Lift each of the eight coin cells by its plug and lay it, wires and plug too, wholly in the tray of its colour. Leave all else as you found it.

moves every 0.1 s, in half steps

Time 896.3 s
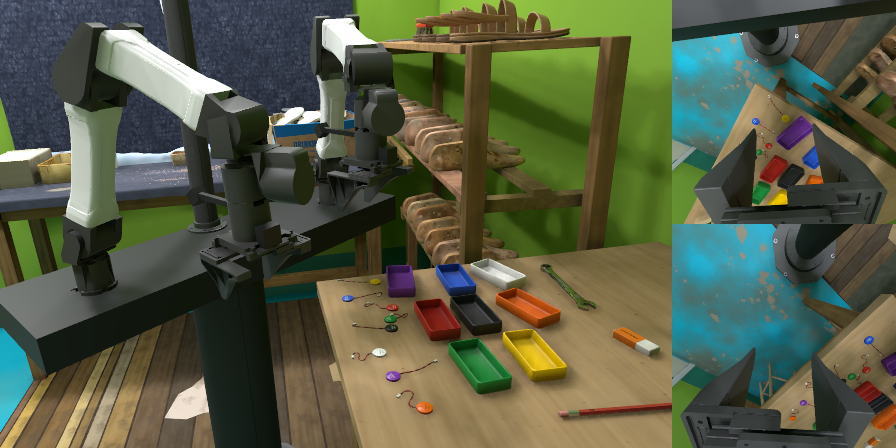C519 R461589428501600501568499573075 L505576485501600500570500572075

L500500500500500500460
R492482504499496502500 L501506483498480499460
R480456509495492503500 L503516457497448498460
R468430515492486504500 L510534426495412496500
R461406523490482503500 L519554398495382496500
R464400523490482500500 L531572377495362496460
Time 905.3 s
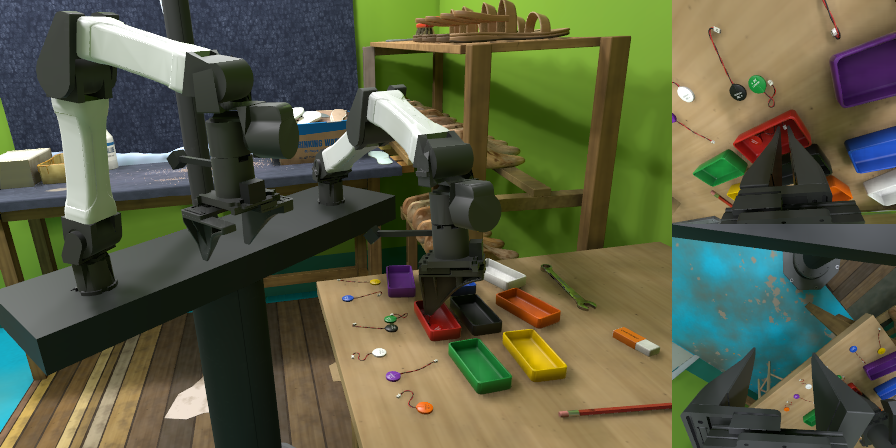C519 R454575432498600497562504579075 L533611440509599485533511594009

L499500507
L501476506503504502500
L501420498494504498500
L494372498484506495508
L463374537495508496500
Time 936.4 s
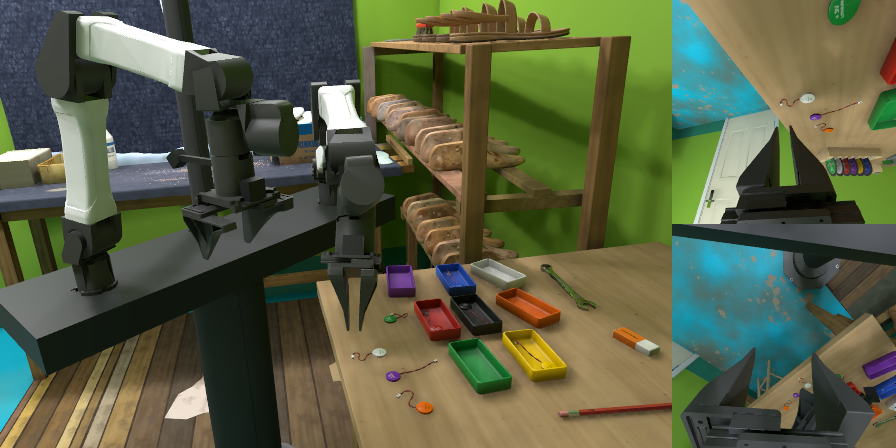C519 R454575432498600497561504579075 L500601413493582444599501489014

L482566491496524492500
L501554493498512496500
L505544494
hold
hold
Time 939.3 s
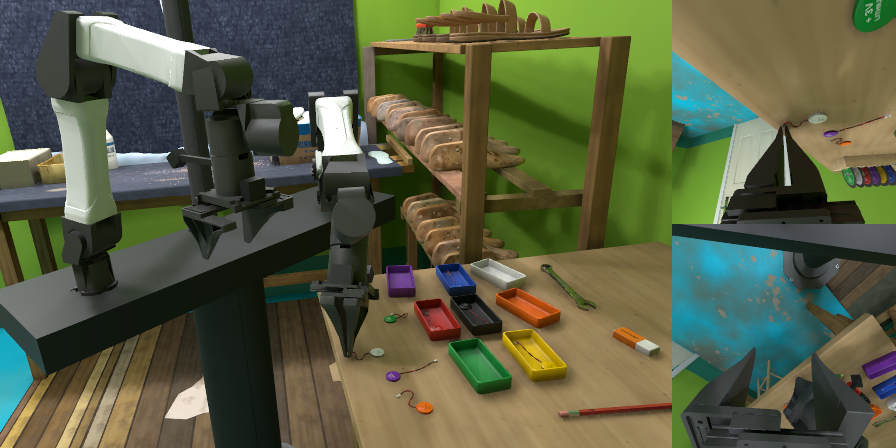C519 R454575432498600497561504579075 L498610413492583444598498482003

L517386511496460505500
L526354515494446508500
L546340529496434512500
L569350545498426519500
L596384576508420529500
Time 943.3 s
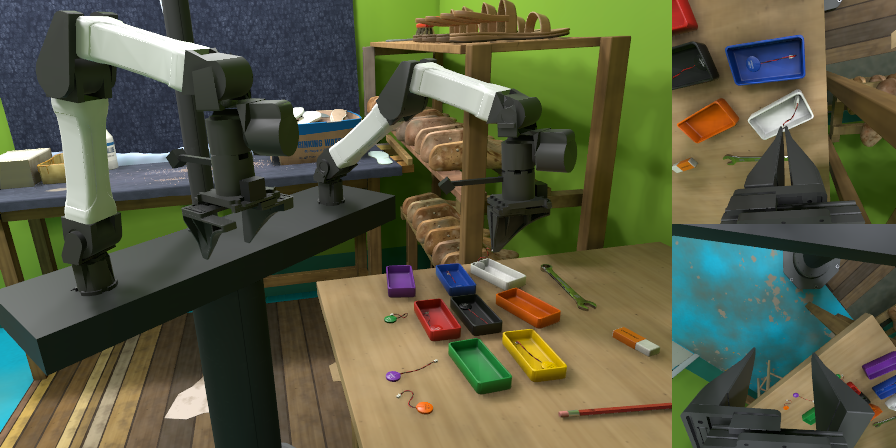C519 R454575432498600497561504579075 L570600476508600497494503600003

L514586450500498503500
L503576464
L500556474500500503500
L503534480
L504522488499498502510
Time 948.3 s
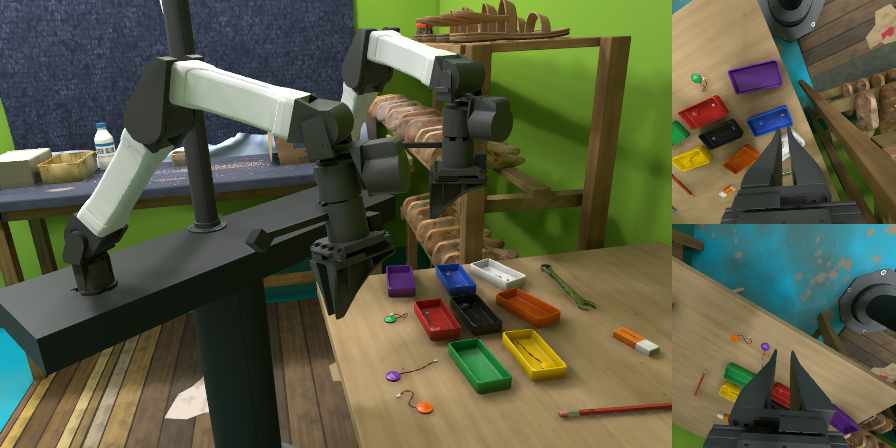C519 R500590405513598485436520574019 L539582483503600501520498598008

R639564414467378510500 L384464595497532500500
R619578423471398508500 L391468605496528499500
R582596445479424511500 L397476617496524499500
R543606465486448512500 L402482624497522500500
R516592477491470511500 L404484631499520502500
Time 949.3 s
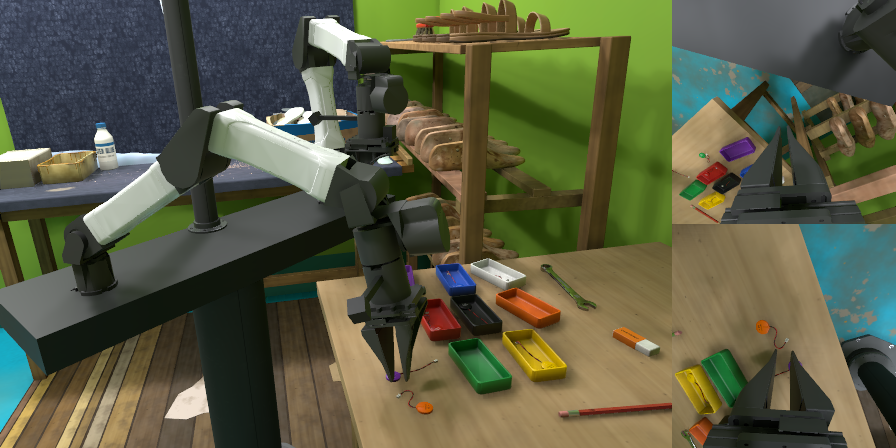C519 R518607394518596480407523527019 L506575523503600500540498591008

L478498531
hold
L490502513
hold
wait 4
R493534489512532491500
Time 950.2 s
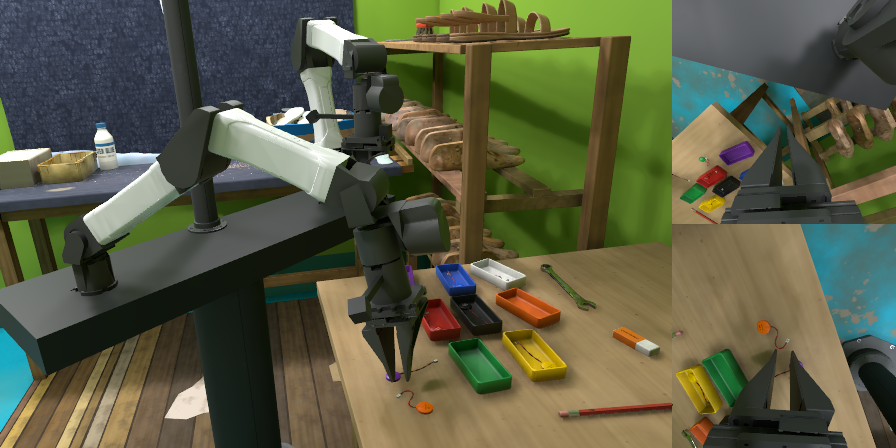C519 R518607394519596480407524527019 L505574525503600501541498591008

R497540485523562477500
R495548478530576472500
R497552475529574470500
R501548480523554477500
R501544493516536487500
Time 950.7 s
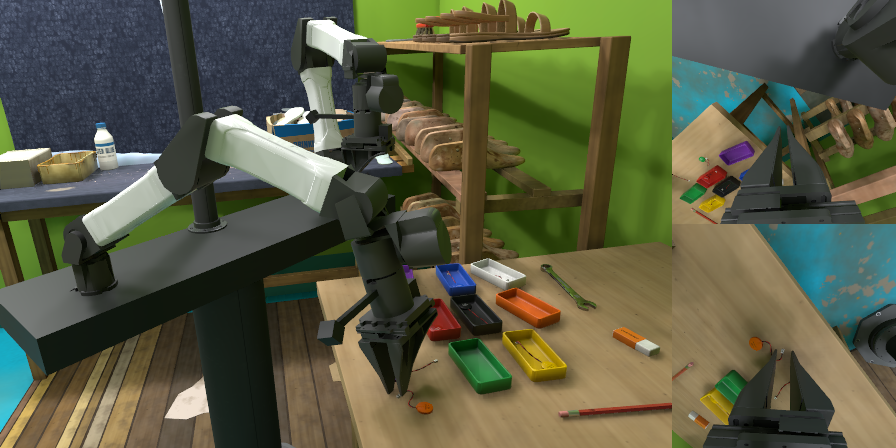C519 R516611392523596484421528554019 L505574525503600501541498591008

R492552497512520497500
R484562500510512503500
R480568502509508507500
R478572505511506509500
hold
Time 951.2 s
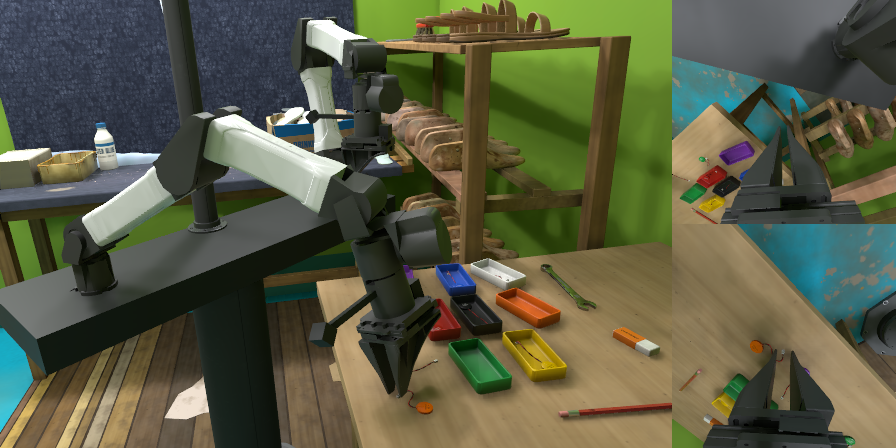C519 R516611391525596484427529562019 L505574525503600501541498591008

R478572505510504510482
hold
hold
hold
hold
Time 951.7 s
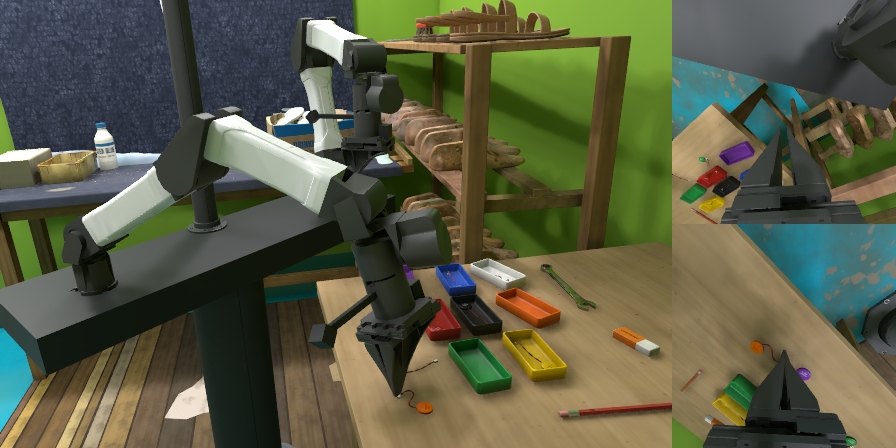C519 R516611391525596484428529563000 L505574525503600501541498591008

hold
R475570506510504510518
hold
R474570507
hold
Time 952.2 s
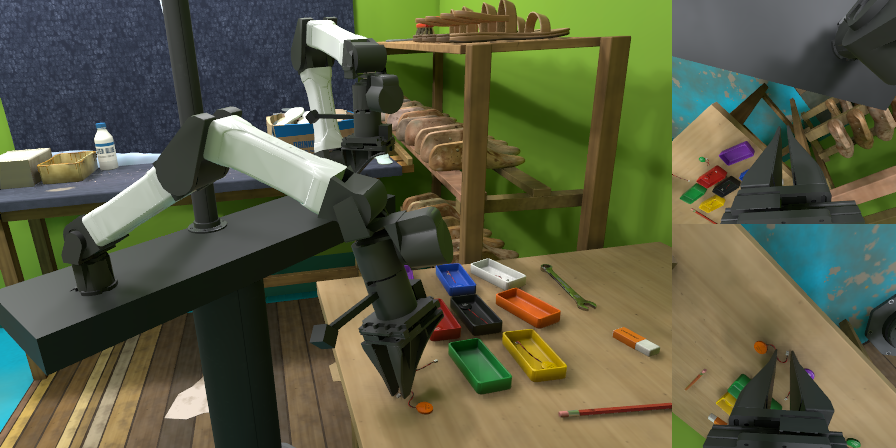C519 R517611390526595483428531563018 L505574525503600501541498591008

R476552511508502516500
R487516513499504517500
R499480514499502512500
R507444513500498497500
R510428510504496488500
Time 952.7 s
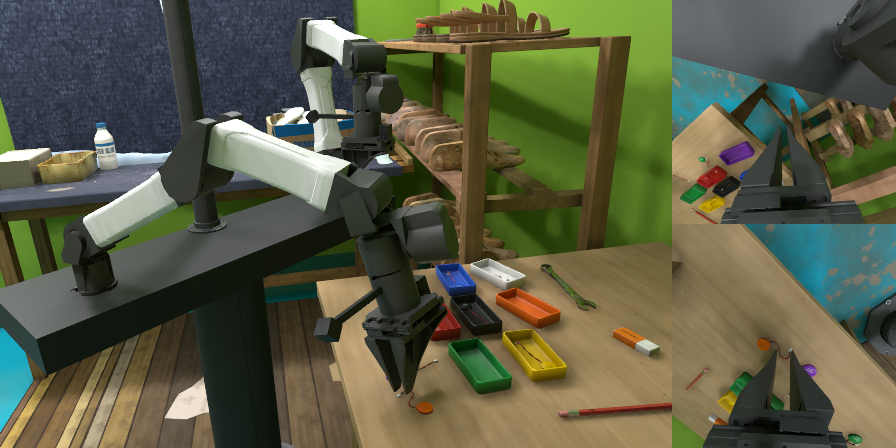C519 R518609391525595483428530562018 L505574525503600501541498591008

R503442510
hold
hold
hold
R500474503501498496500
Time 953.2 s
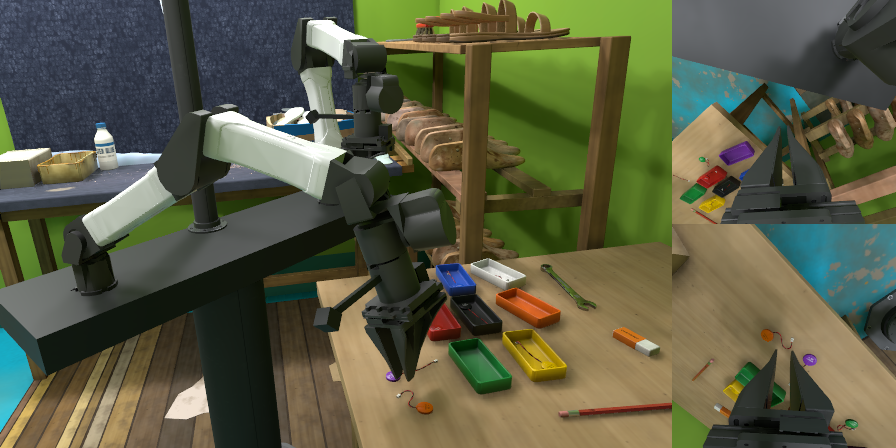C519 R519605392528595485428531562018 L505574525503600501541498591008

hold
hold
hold
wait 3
R497508495496500502500
R489544489494500508500
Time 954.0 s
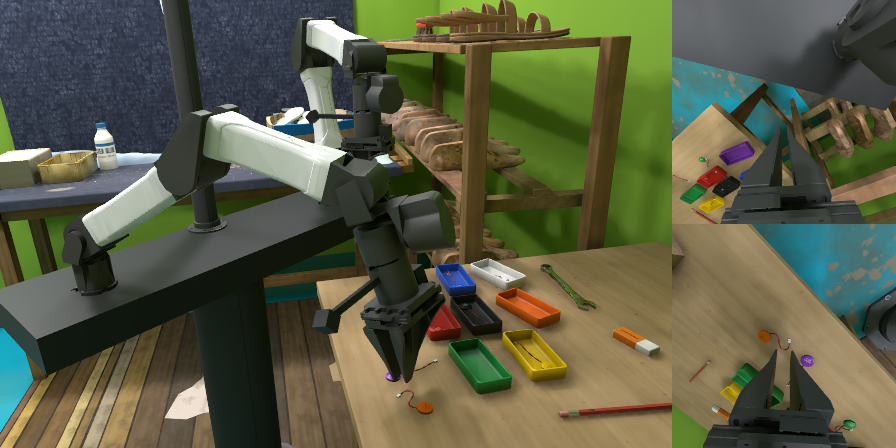C519 R518606392527595485428530563018 L505574525503600501541498591008

R487560487494500511500
R487566487494500511500
R487566490496500512500
R485564496499500512500
R479560501502500514500
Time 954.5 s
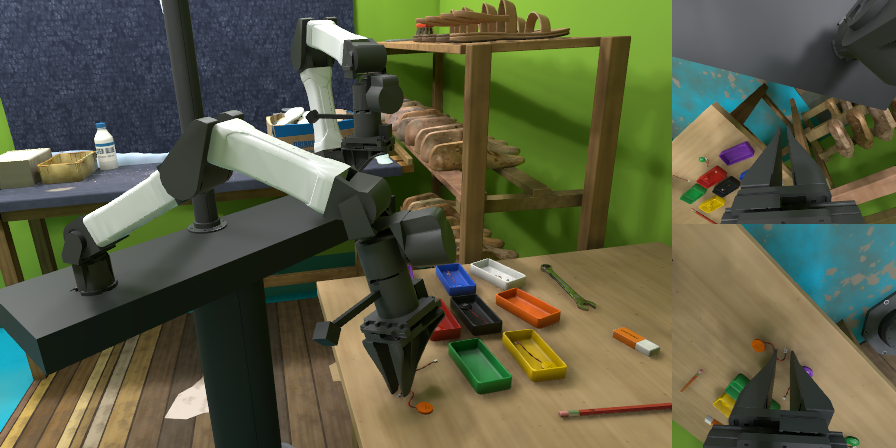C519 R517611391524596483428529562018 L505574526503600501541498591008

R475562506505498517500
R471568508506498518500
R470572509508498519500
R470574509
R470574509506498518482
hold
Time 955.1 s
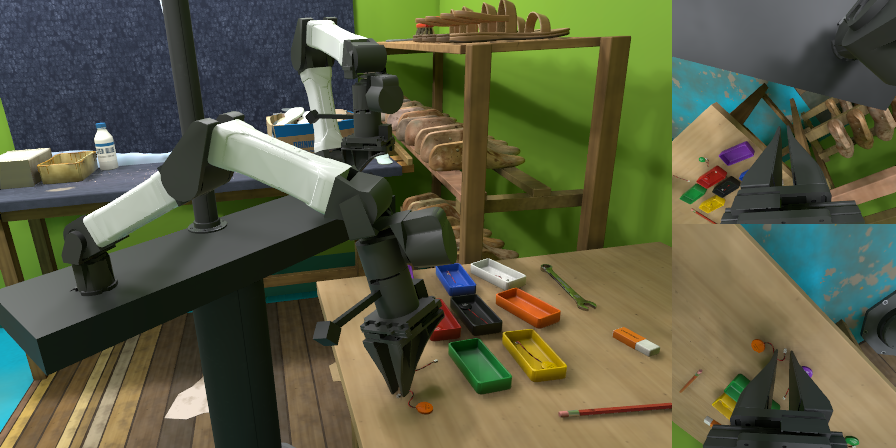C519 R517612392523596484427528563005 L505574525503600501541498591008

hold
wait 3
R490498503504506501500
R507432498504514485500
R518386494505528471500
R522350495507542459500
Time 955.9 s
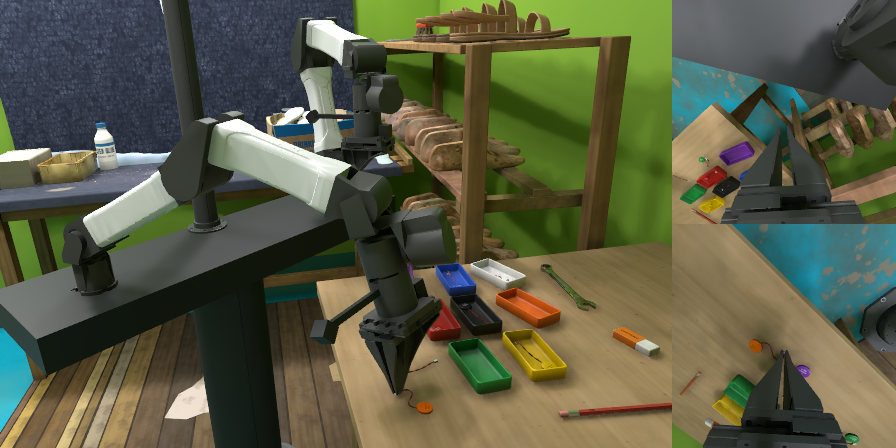C519 R516610392523596484431528566003 L505574526503600501541498591008

R512328517512560459500
R494330549516576467500
R474366594525586481500
R455416635535592497500
R441462665540594511500
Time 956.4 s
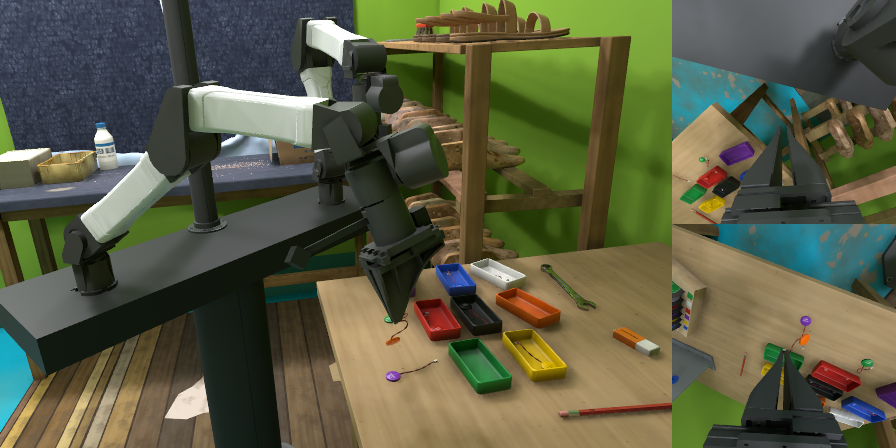C519 R517587401532593482466529590003 L505574526503600501541498591008

R433486679542594521500
R425492675539590525500
R428488662533586526500
R436486636527574524500
R446482607521560519500
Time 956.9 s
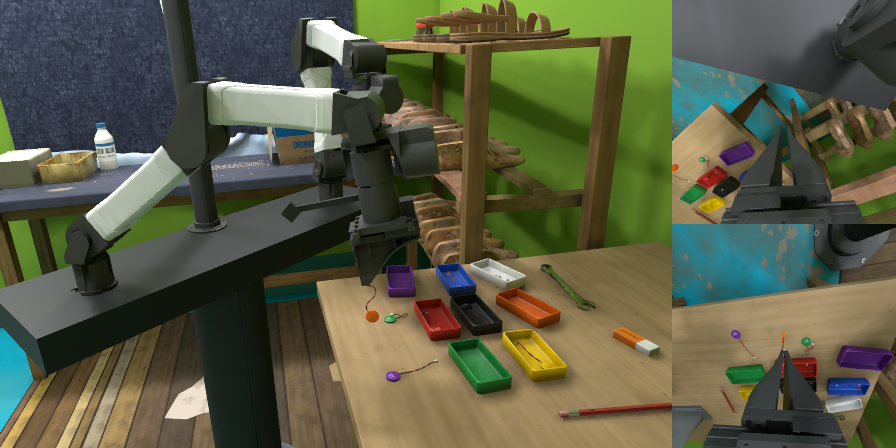C519 R507589431513599492505507600003 L505574526503600501541498591008

R462482577516544512500
R477484551511532506500
R489480530506520499500
hold
R497478510
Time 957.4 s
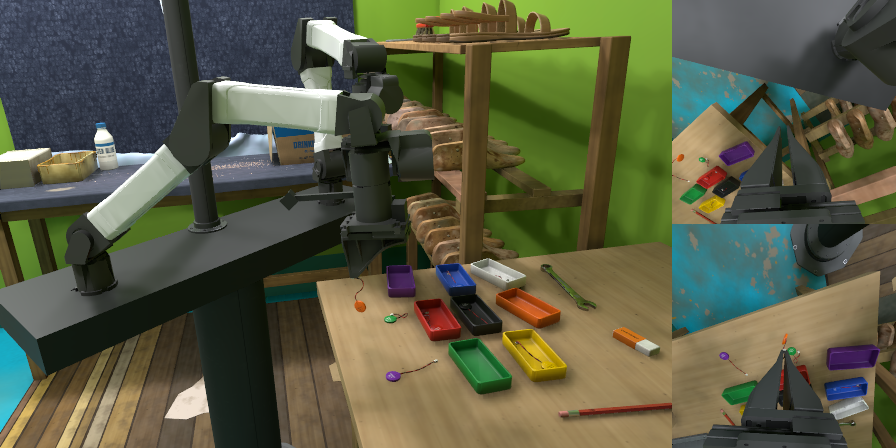C519 R504590438506600495519503598003 L505574526503600501541498591008

hold
hold
hold
hold
hold
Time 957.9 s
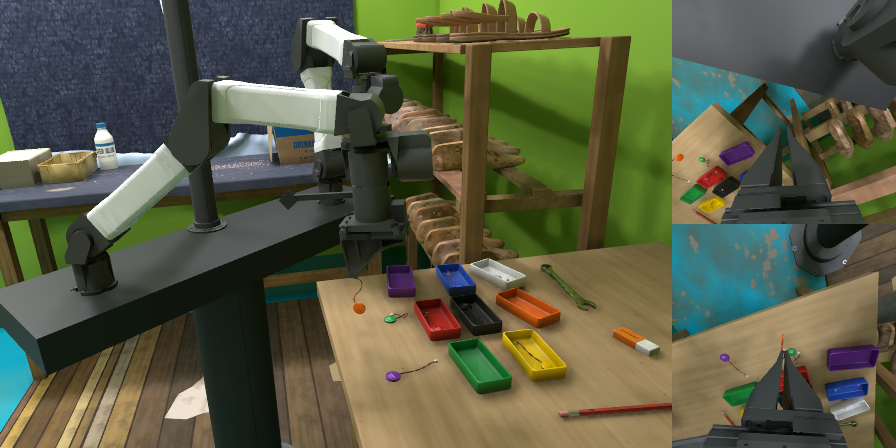C519 R503590438506600495520503598003 L505574526503600501541498591008

hold
hold
hold
R503476502
R503480490502500491500
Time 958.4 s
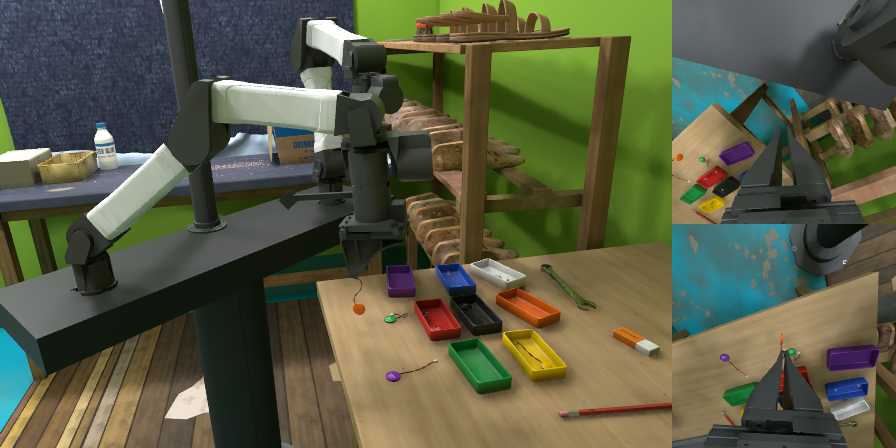C519 R503590438506600495520503598003 L505574526503600501541498591008

R503490477502498491500
R500518472501496498500
R496546469499498507500
R498550483500502510500
R503554505500504510500
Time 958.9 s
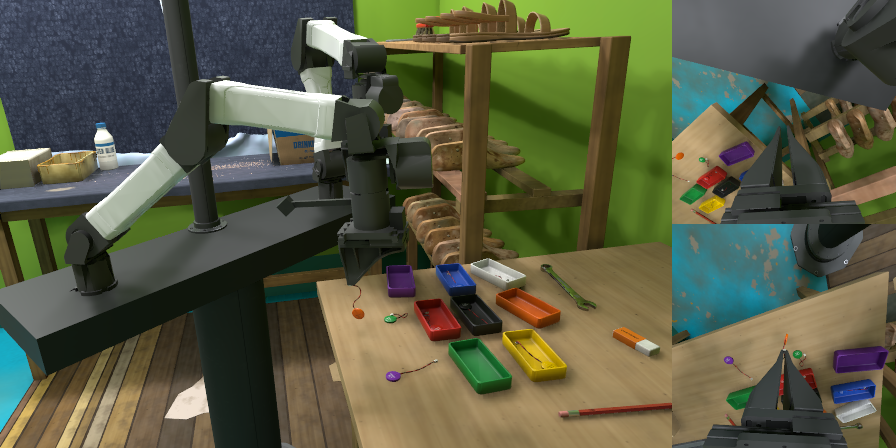C519 R502593435504600496520503598003 L505574526503600501541498591008

R517560534501504506500
R530556552500504500500
R533560564500502497500
R532570569500500497500
R528578558
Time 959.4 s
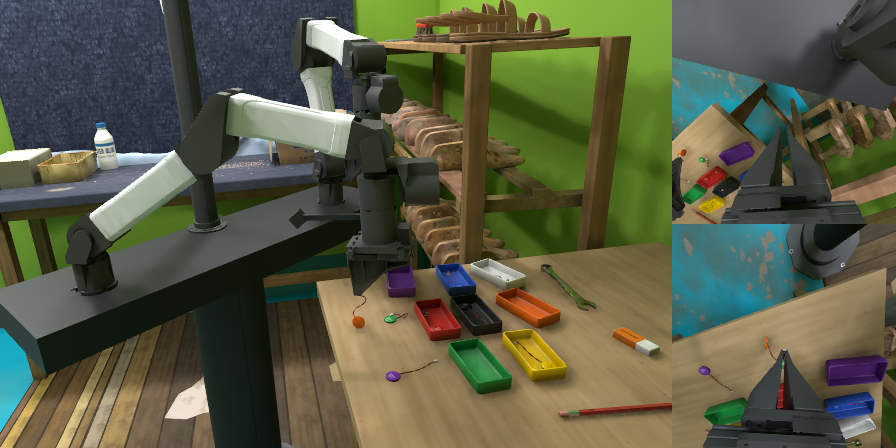C519 R506601444503600496519503598003 L505574526503600501541498591008

R526580541503502500500
R517574524
R510562513
R507544508
R506530505502504501510
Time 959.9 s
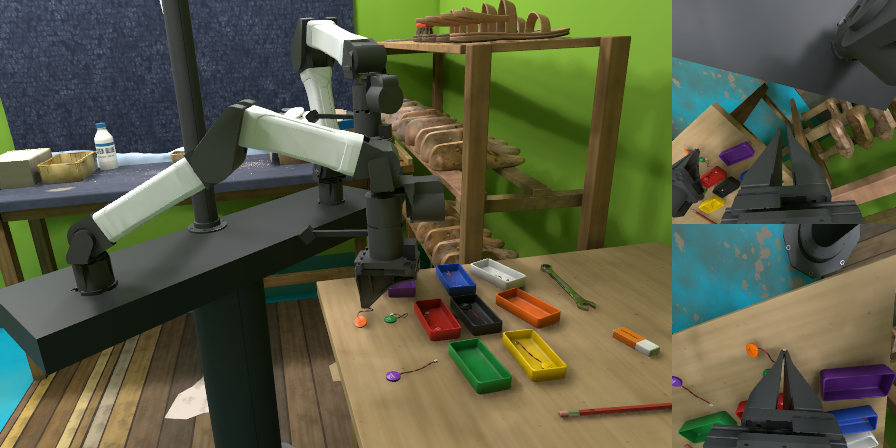C519 R508609447503600497519502598003 L505574526503600501541498591008

R502526504502504501507
R499524504502502504500
hold
hold
hold
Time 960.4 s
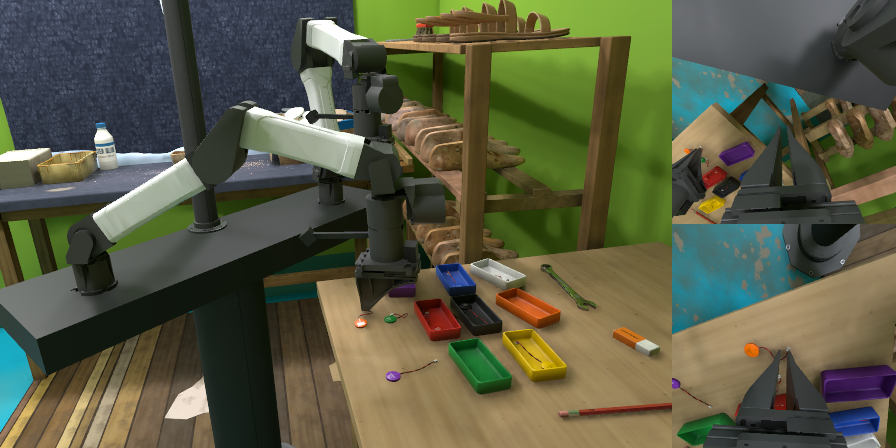C519 R509610447503600497520502598010 L505574526503600501541498591008

hold
hold
hold
hold
hold
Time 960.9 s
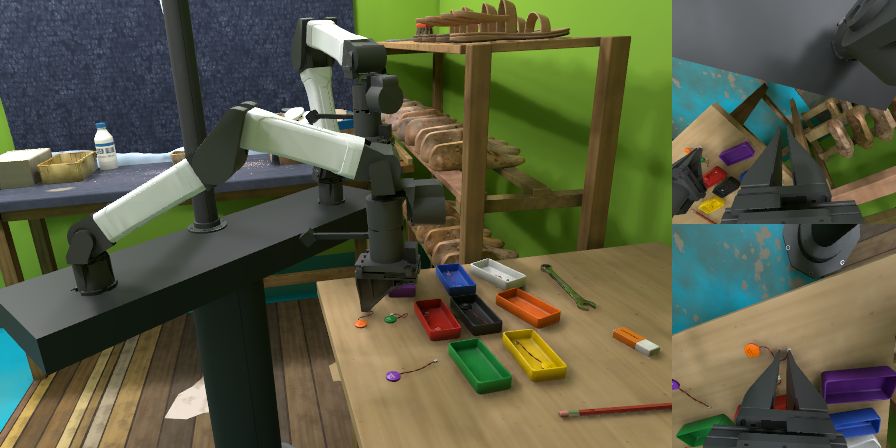C519 R509610447503600497520502598010 L505574526503600502541498591008

hold
hold
hold
R499512504
R498498503
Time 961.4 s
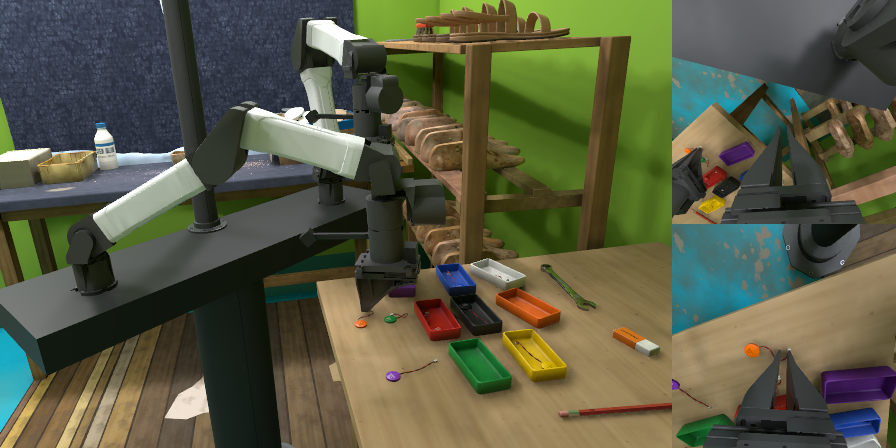C519 R509610447503600497520502598010 L505574526503600502541498591008

R500474503502500501500
R521426486500490484500
R549388464500478464508
R571410429499470453500
R600434393498466445500
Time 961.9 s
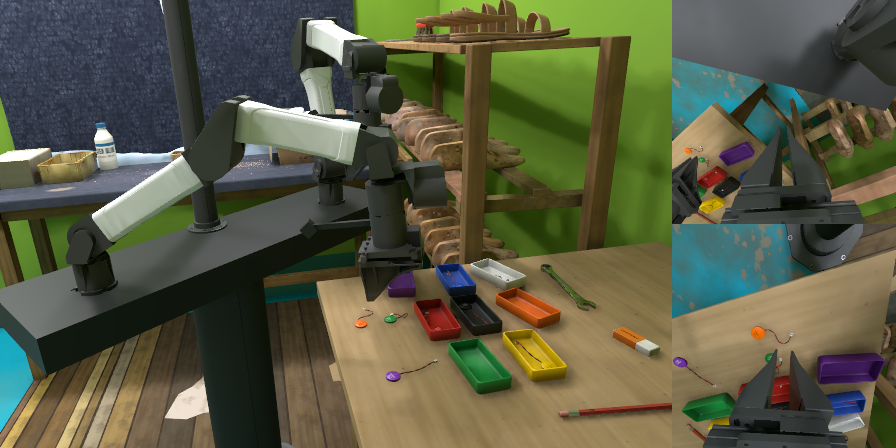C519 R512602444512599498513501599018 L505574526503600502541498591008

R619436359493466431500
R620436342490466426500
R610446345486468428500
R599462362484472434500
R582510396487476446500
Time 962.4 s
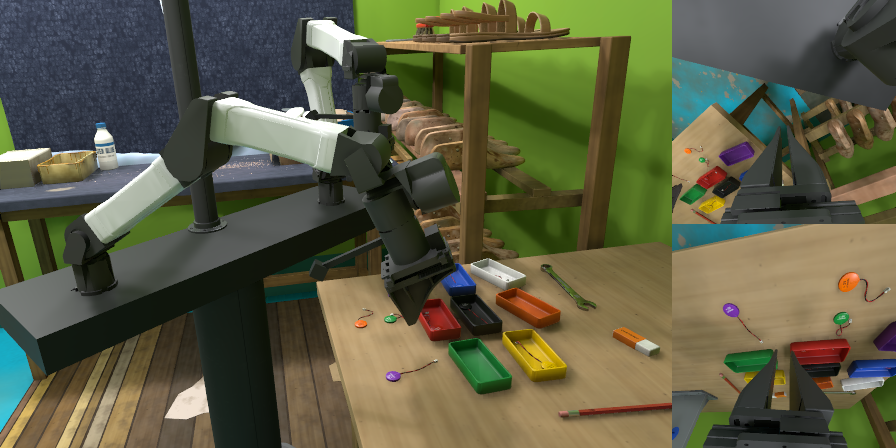C519 R526599419541591497503502600018 L505574526503600502541498591008

R560556427491482463500
R538570461495488478500
R526558483497494488500
hold
hold
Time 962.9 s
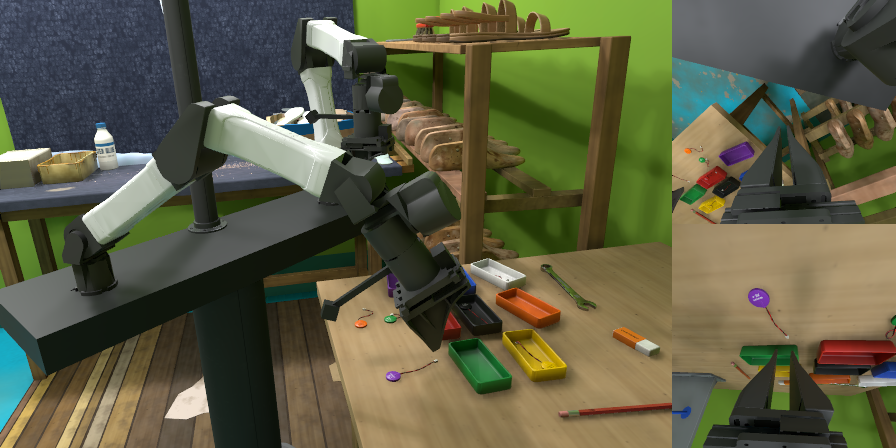C519 R532605409555584495499507600018 L505574526503600502541498591008

R506534502
hold
hold
R496536505502498504500
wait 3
R495538506
hold
hold
R500542510505498504500
R506550512509500502500
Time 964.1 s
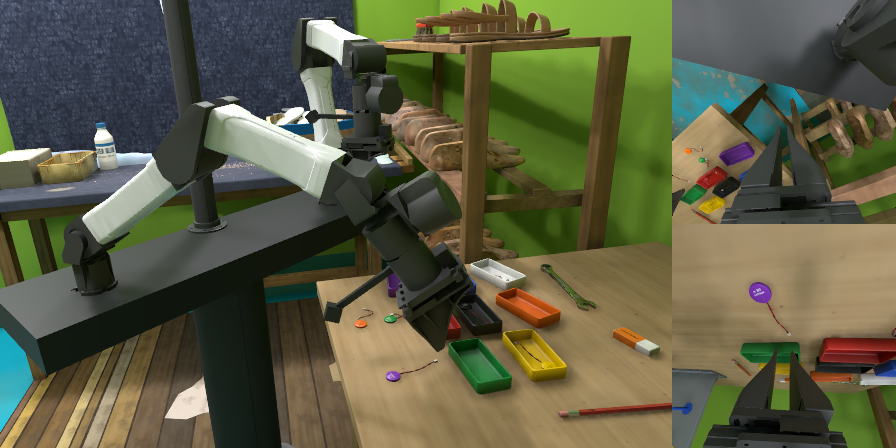C519 R533605409556583494499507600018 L505574526503600502541498591008

R504560514
R504566514510500503500
R501562511
R497556510508500506500
R489552511507500508500
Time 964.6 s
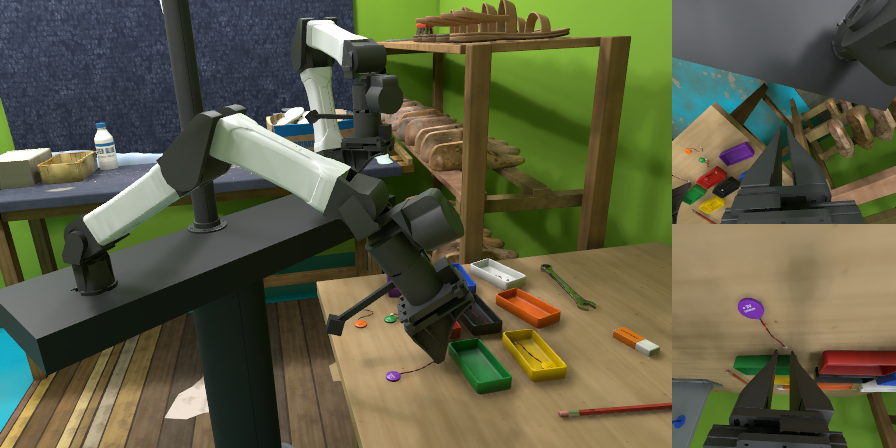C519 R534611409555583497499505600018 L505574526503600502541498591008

R480554512509500512500
R474556513507500513500
R472562513509500515500
hold
R473562515509500515482
R472562516
R472562516
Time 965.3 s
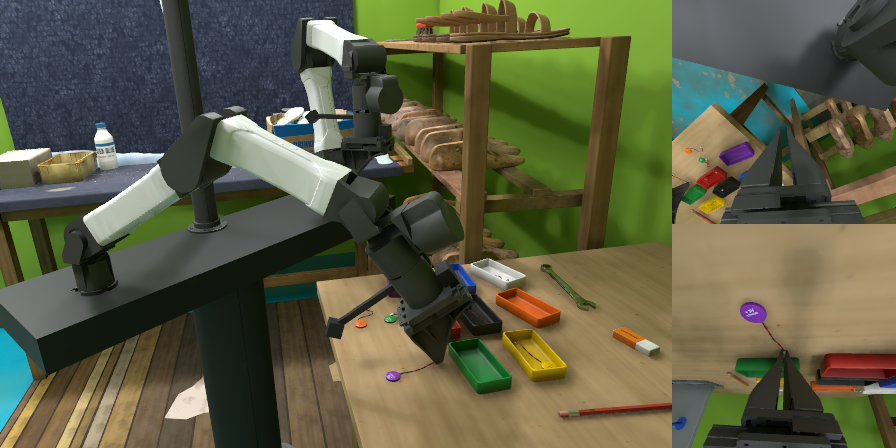C519 R533612409555584497499505600003 L505574526503600502541498591008

hold
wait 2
R476498504495496509500
R479438491482490504500
R467398484468482505500
R455362480454474510500
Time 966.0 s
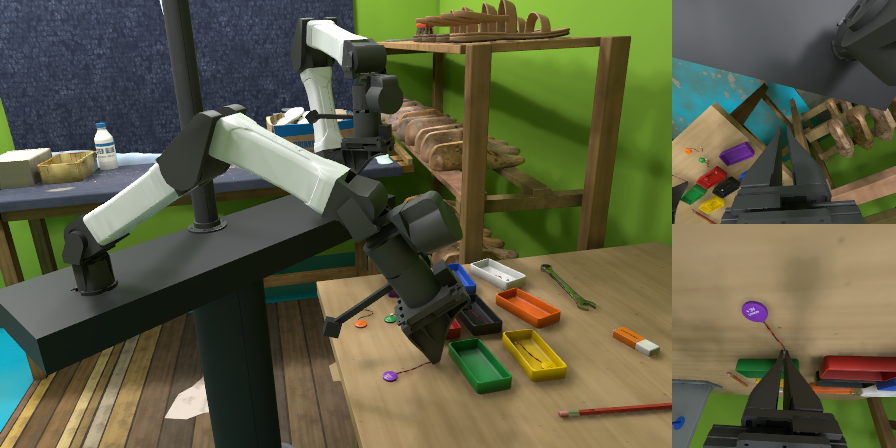C519 R531611408553585495497508600003 L505574526502600502541498591008

R455332495444462509500
R461326520440450514500
R470356570443434521500
R478404615448420530500
R479476649458408543500
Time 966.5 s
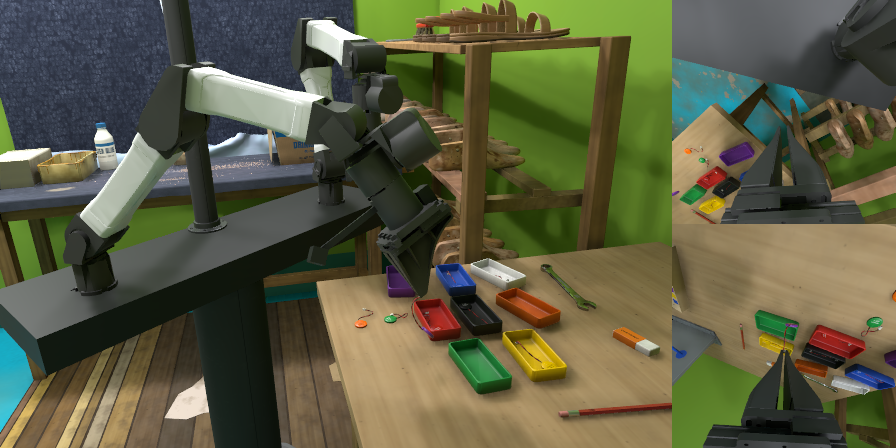C519 R528584414553583483471536588003 L505574526502600502541498591008

R477528665463402553500
R476538669469398552500
R483532667474398546500
R488526664476400540500
R489522659481406534500
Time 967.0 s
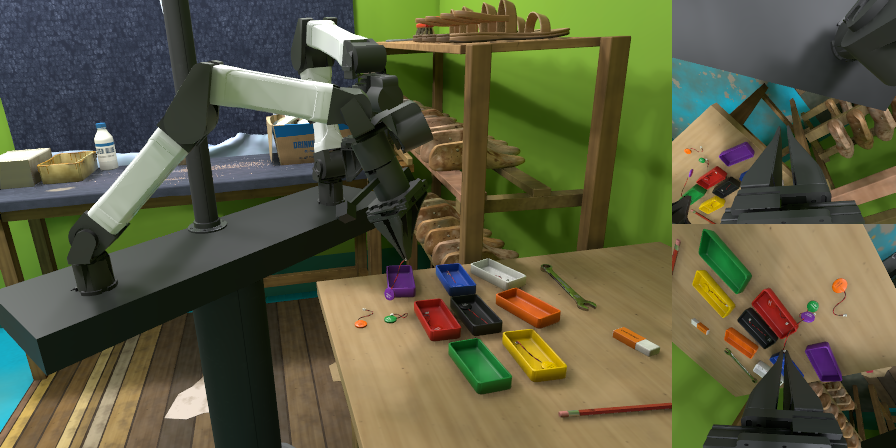C519 R527586447539592495421536549003 L505574526502600502541498591008

R489516639485418526500
R488516615488432521500
R486516578492450517500
R488518547494466513500
R491518521
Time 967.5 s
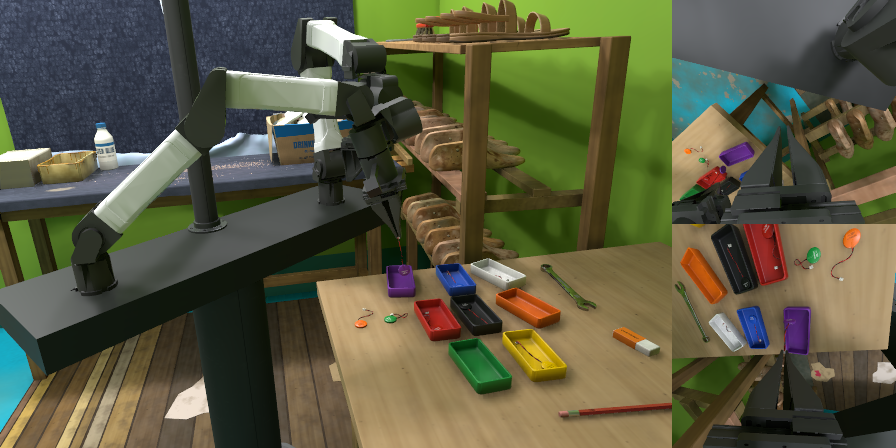C519 R527585469531595502406531512003 L505574526502600502541498591008

R495518506498488509500
hold
hold
hold
hold
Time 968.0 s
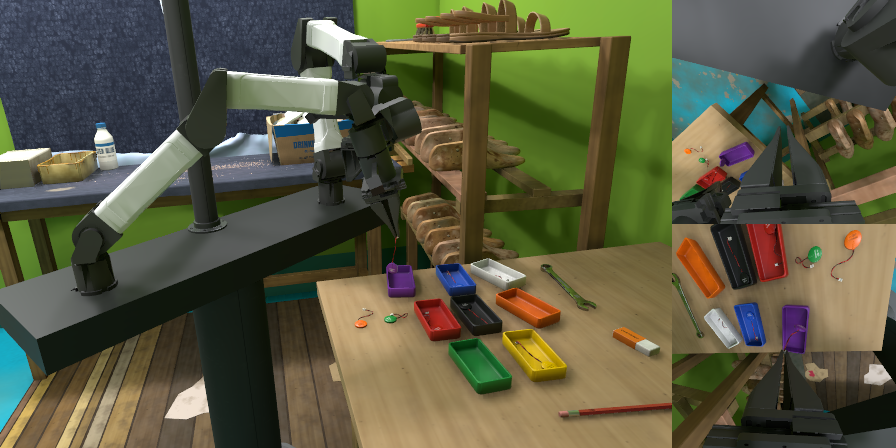C519 R526585470530595503405530508003 L505574526502600502541498591008

hold
hold
hold
R517524501501498498500
R531532499502498494500
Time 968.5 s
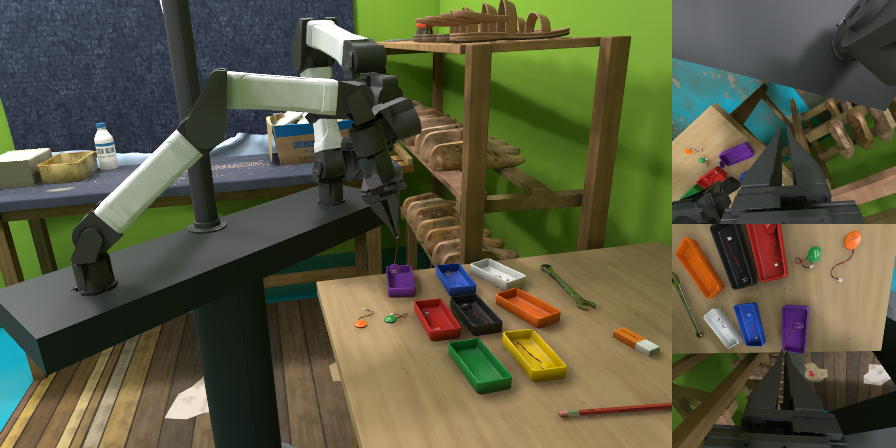C519 R526585470530595503405529508003 L505574526502600502541498591008

R528550497501498496500
R519566495500500500500
R509562502502502504500
R499560514502506507500
R500566538505504507500
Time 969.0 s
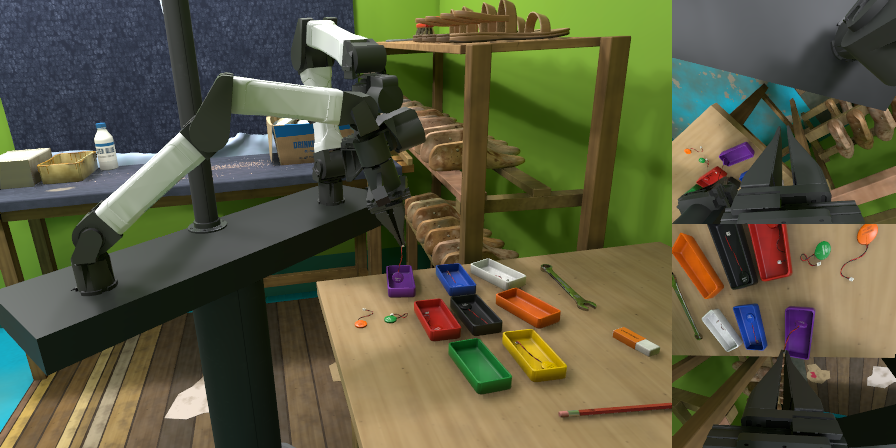C519 R529590470531595503405531509003 L505574526502600502541498591008

R503574558
R500590558
R495602552502500507500
R490600528499498512500
R492590501494498513500
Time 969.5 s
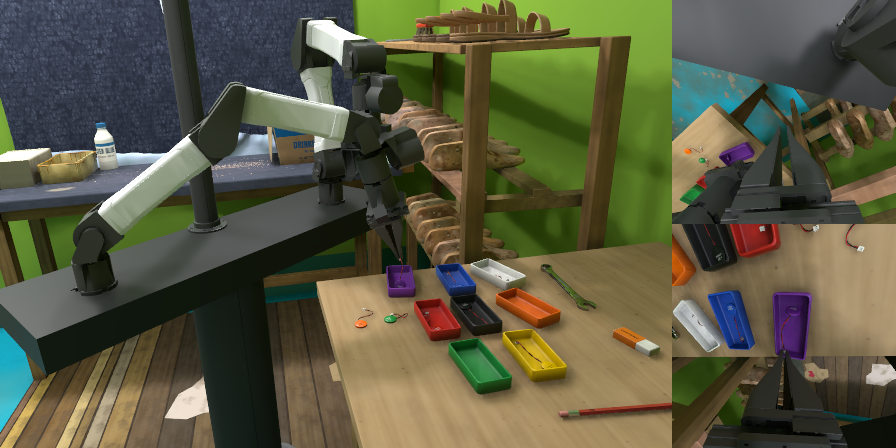C519 R528600478528596504404528509003 L505575526502600502541497591008

R494576495496500515500
R495560496499498512500
hold
R498522499500500503510
R498516499500500503507
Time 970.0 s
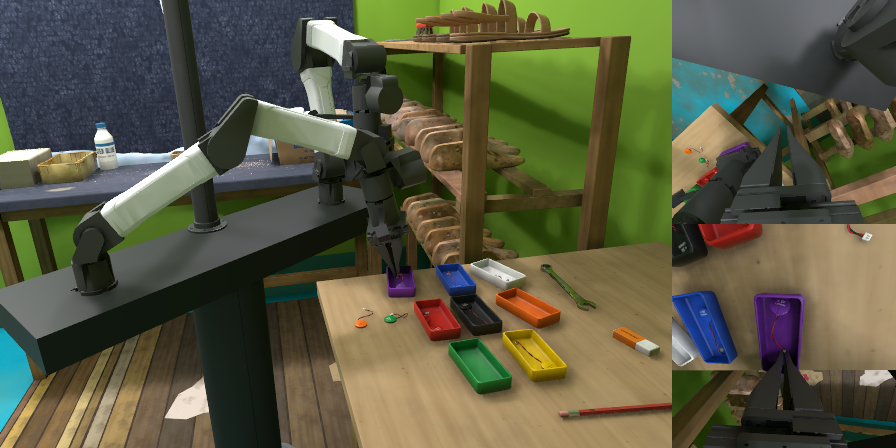C519 R527609478523597503403523508003 L505575526502600502541497591008

hold
hold
hold
hold
hold
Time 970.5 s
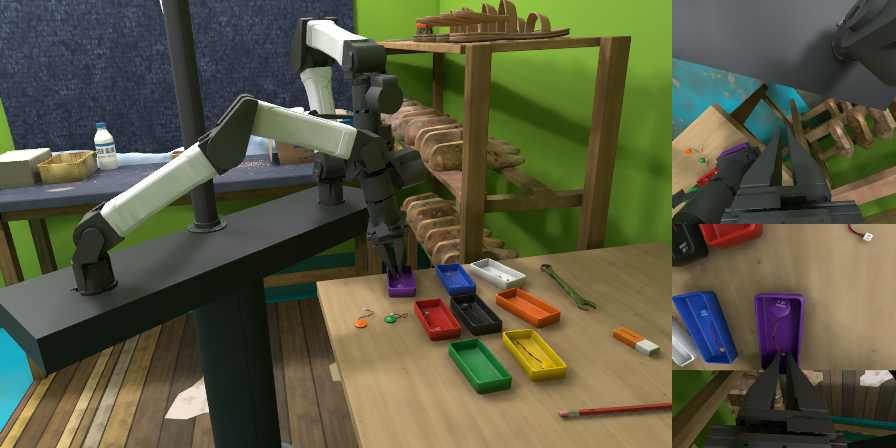C519 R527609478524597503403523508010 L505575526502600502541497591008

hold
hold
hold
hold
hold
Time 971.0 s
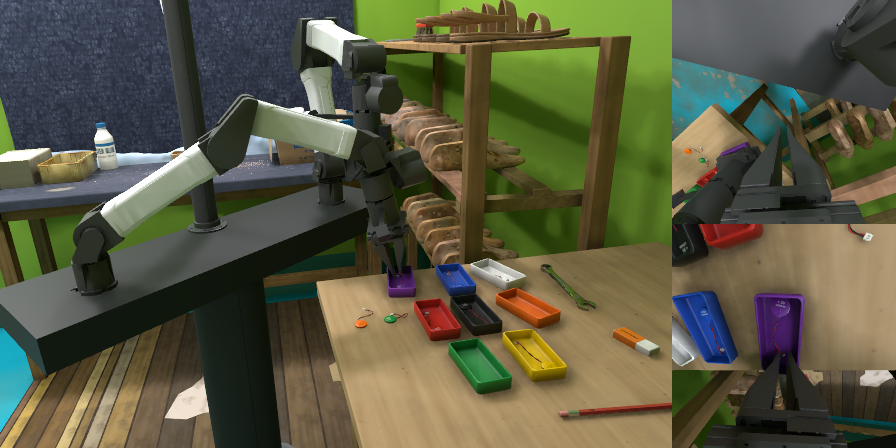C519 R527609478524597503403523508010 L505575526502600502541497591008

hold
hold
hold
hold
hold
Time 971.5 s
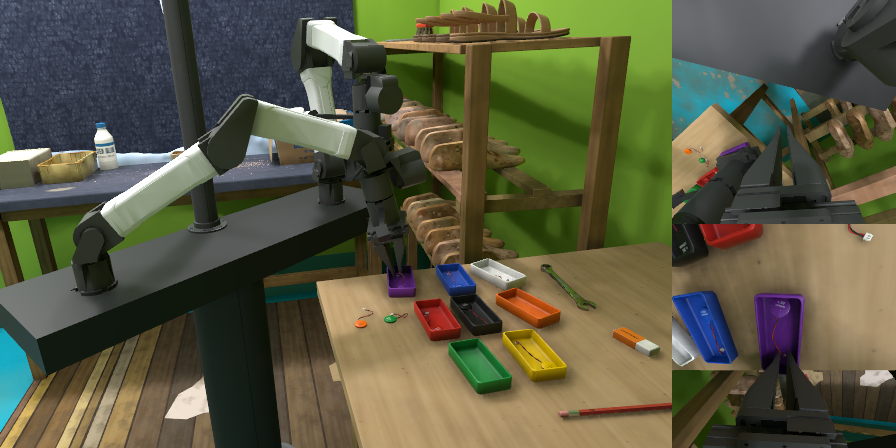C519 R527609478524597503403523508010 L505575526502600502541497591008

R494470495500498503500
R489428489502500501500
R486412479509514505500
R486404463520532503506
R494392421534560496500
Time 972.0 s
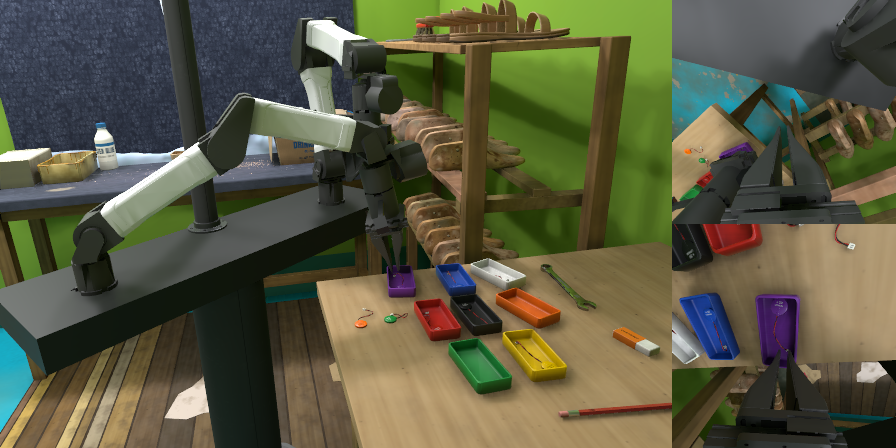C519 R526604477521598503403520511011 L505575526502600502541497591008

R493402377546582490500
R480442341548594497500
R478488335546592500500
R478560376537574509500
R475616432527550514500
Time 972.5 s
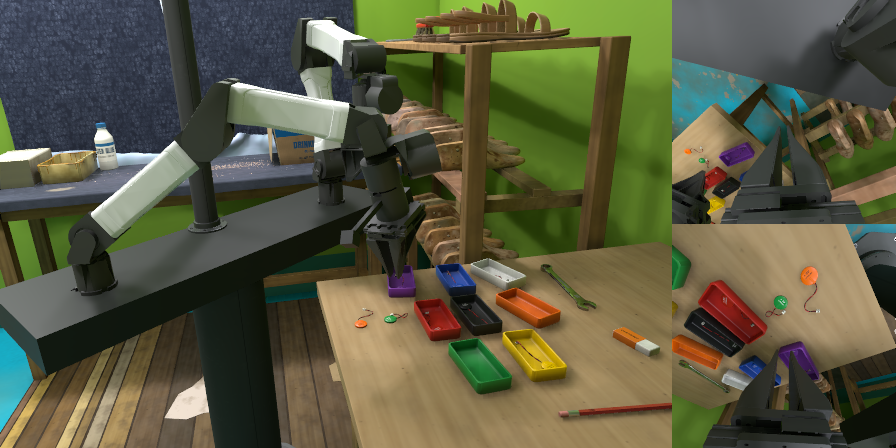C519 R524595452527595512418516555016 L505575526502600502541497591008

R478618480520528513500
R489602514515514510500
R500574523511506506500
hold
hold
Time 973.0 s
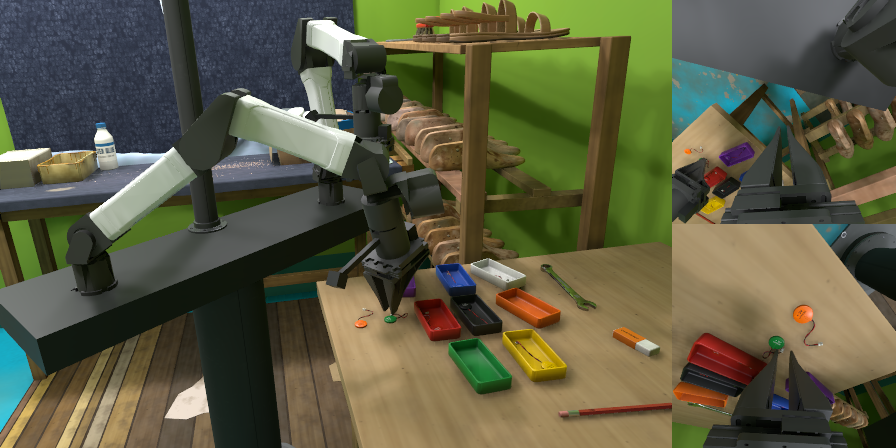C519 R520610445522596516428505569016 L505575526502600502541497591008

hold
hold
hold
hold
hold
